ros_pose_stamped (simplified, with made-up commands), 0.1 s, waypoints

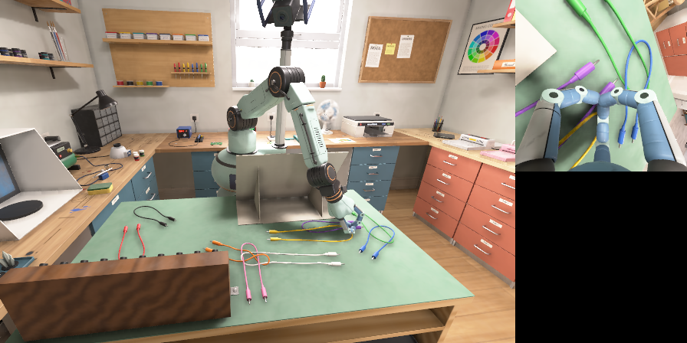R 485 370 832, 8 55 -83, 91 30 29, 1, tips 0 -10 132, 5 2 129, -6 7 133. Base. Camera 1141 -75 1339, -92 12 -38, 13 99 1
pose: {position: {x: 0.4850, y: 0.3701, z: 0.8316}, orientation: {x: -0.530, y: -0.796, z: -0.265, w: 0.124}}
gripper: {position: 0.0006}
thumb: {thumb_x: 0.0000, thumb_y: -0.0105, thumb_z: 0.1323}
index: {index_x: 0.0046, index_y: 0.0018, index_z: 0.1286}
middle: {middle_x: -0.0062, middle_y: 0.0073, middle_z: 0.1325}
base: {forward: 0.0000, left: 0.0000, turn_left: 0.000}

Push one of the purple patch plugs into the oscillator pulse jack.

pose: {position: {x: 0.5070, y: 0.3734, z: 0.9117}, orientation: {x: -0.532, y: -0.794, z: -0.263, w: 0.128}}
gripper: {position: 0.0000}
thumb: {thumb_x: 0.0000, thumb_y: -0.0069, thumb_z: 0.1305}
index: {index_x: 0.0042, index_y: 0.0023, index_z: 0.1298}
middle: {middle_x: -0.0028, middle_y: 0.0017, middle_z: 0.1300}
base: {forward: 0.0002, left: -0.0001, turn_left: 0.000}
